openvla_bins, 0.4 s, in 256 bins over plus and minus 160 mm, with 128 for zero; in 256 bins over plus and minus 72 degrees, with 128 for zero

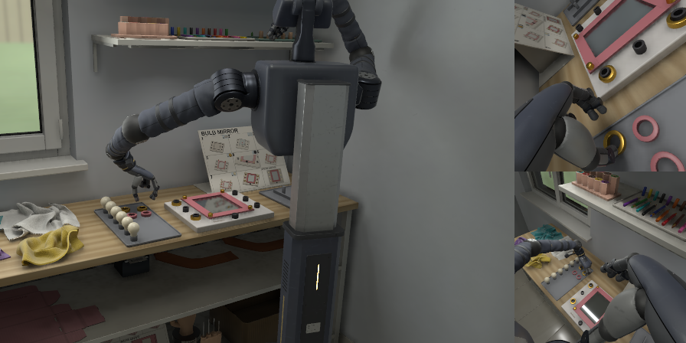R 96 -468 1758, -30 94 -17, -85 -18 49, 96, tips 15 -12 123, 21 106 124, 4 106 125, -13 107 122, -28 104 102. L -437 100 1995, -4 96 28, -85 11 -52, 46, tips 15 -15 124, 24 -78 126, 6 -76 124, -10 -41 62, -22 -40 57. Base. Camera 1503, 5 -96 -28

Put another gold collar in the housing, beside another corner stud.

128 128 128 128 128 128 255 128 128 128 128 128 128 128 128 128 128 128 128 128 128 128 78 134 118 131 74 112 125 128 128 128 128 128 128 128 127 128 128 128 130 128 128 129 128 128 128
